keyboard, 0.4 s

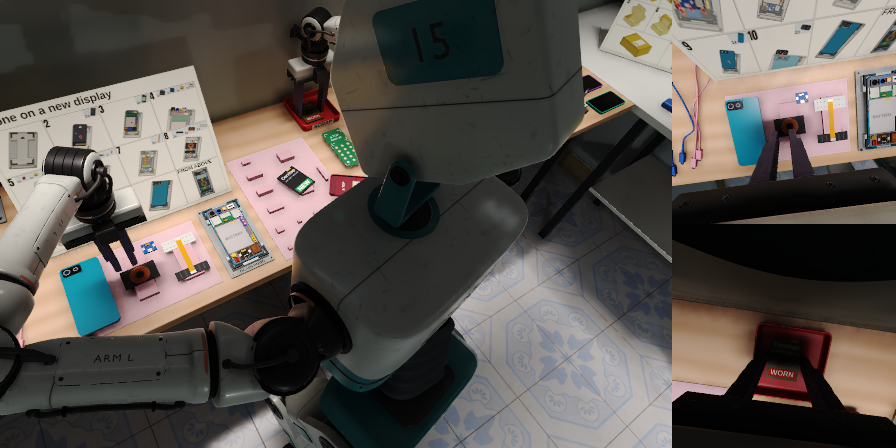R 22 828 985, 0 100 0, 84 0 54, 62. L -318 766 428, 0 100 0, 85 0 53, 18. Base. Camera 1665, 10 81 58, 99 -12 0

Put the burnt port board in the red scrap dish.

R> r17
